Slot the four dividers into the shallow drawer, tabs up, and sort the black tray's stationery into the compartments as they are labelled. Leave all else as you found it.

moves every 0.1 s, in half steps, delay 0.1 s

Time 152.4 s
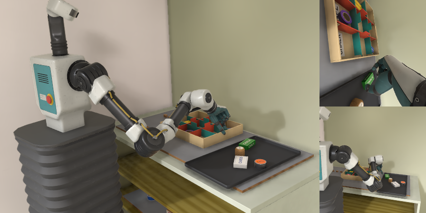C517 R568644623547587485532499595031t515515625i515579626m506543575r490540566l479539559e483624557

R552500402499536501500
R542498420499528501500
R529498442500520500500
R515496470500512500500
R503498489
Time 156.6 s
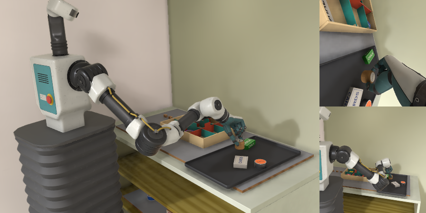C517 R577644606542587476550500587022t515520624i515571625m506543568r490540560l479539554e486615547

R472476579500462500500m500500497r500501497l500501498
R468494589500458500500
R470498591500458500500
R470500588500458500500m500501498r499501499l500501499
R470500588500458500500
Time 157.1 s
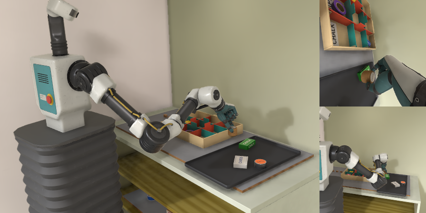C517 R571640626547587489521500598022t515520624i515571625m506543565r491541557l479540552e487621561

R468500587501458501500
R471498586501458501500m500501499r500502499l500501499
R471498586500458500500
R471498586500458500500
R471498584500458500500
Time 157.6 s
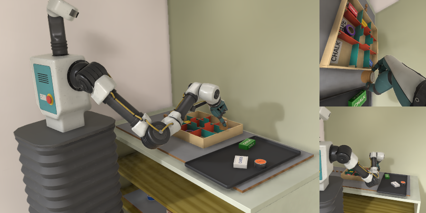C517 R565640647548588506486500599023t515520624i515571625m506545563r490543556l478542551e487625580

R474498572500464500500
R479498555500472500500
R485498535500482500500
R493496516
hold
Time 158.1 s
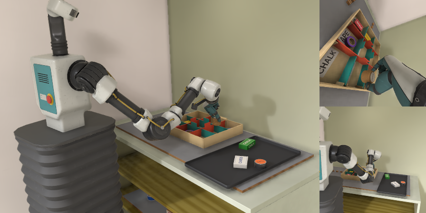C517 R561641661545588517463500593023t515520624i515571625m506545563r490543556l478542551e488624591

hold
hold
hold
R496496501
hold
R497510500
